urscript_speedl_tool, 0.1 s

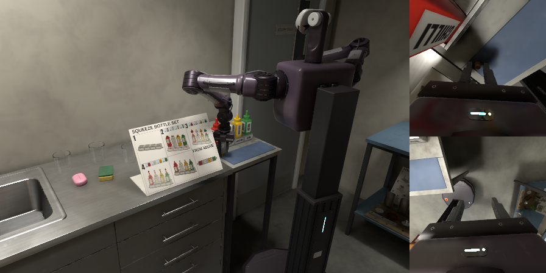R 549 544 1687, 0 100 0, 79 0 61, 64. L 112 723 1476, 0 100 -1, 97 0 -23, 26. Base. Camera 751, 1 39 92, 100 -1 0

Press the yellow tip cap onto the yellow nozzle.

speedl(in_tool([0.000, 0.000, 0.000, 0.00, 0.00, 0.00]), a=5) # right
rq_move(106) # right
speedl(in_tool([0.000, 0.005, 0.005, 0.00, 0.00, 0.00]), a=5) # left
rq_move(194) # left
set_base([0.000, 0.000, 0.00])
